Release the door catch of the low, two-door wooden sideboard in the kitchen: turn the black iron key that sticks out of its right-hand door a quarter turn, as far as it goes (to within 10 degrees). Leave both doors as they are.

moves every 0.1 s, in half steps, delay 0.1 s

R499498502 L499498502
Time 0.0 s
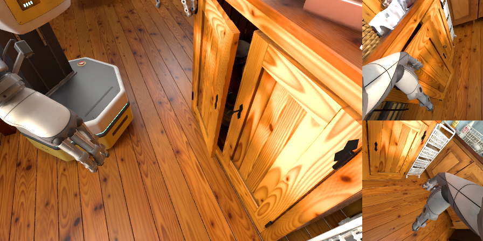C552 R438597311500600500591500458104t509490633i525612635m507613635r489613631e332549297 L487585440500600500409500542104t509510633i525388635m507387635r489387631e479583524

R508502506503502497500t501503501i500497501m500496500r500496500
R520510513510504491500t501507501i500493501m500493500r500493500
R535520523517508485500t502510500i500490500m500490500r500490500
R548528532522510482500t502510500i500490499m500489500r500490500
R559536540527512478500t502509500i500491499m500489500r500489500
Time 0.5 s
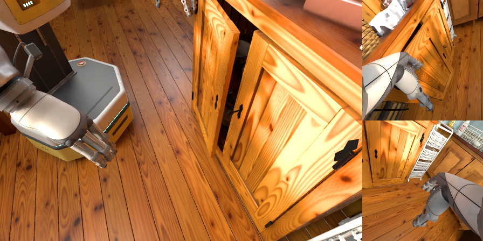C552 R443599315506600507589498455092t510497634i525604636m506606635r489606631e334554297 L487585440500600500409500541104t509510633i525388635m507387635r489387631e479582524

R568544546531514475500t501509500i500491500m500489500r500489500
R574550550532516473500t502510500i500490500m500490500r500489500
R577552554533516470500t502510500i500490500m500489500r500490500
R579554555533516470500t502510500i500490500m500489500r500490500
R580556557531516471500t502510500i500489500m500489500r500489500e542614549
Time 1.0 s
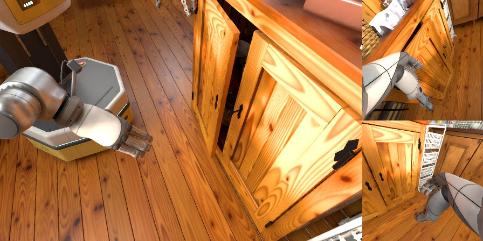C552 R466613330534587535581493441057t513514634i525587635m506586635r489587631e343576301 L487585440500600500409500542104t509510633i525388635m507387635r489387631e479582524

R580556557531516471500t502509500i500489500m500489500r500489500e542618561
R579554555533516470500t501509500i500495500m500495500r500495500
R579552555534516472500t500502500i500496500m500496500r500496500
R579550553532516473500t500503500i500497500
R576548552531518471500i500498500
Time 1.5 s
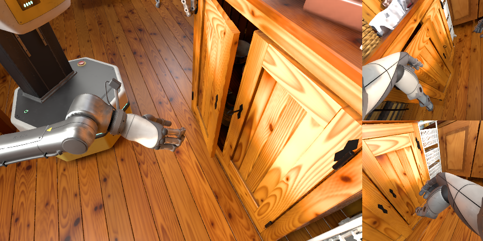C552 R489627345559561553570495428034t514525634i525576635m506575635r489575631e355605317 L487585440500600500409500541104t509510633i525388635m507387635r489387631e479582524

R576544550533518470500t501514497i499493498m500496498
R570536543532516473500t500502500i500499500m500499500
R560528538529514476500t500505499i500497500m500499500
R552522531523514479500t499495501i501503501m500502501
R544516525519512485500e540530572
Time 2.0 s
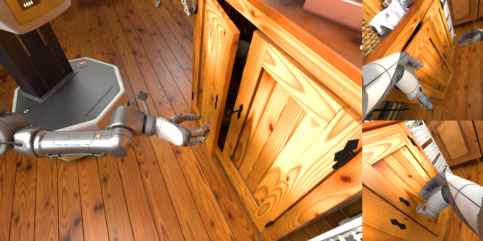C552 R509636358578528557559502419024t516532633i525571635m506572635r489574631e368623340 L487585440500600500409500541104t509510633i525388635m507387635r489387631e479582524

R539508521512508491500e538516554
R533502516e536504532
R524500510e527498515
Re512498507
R500498500
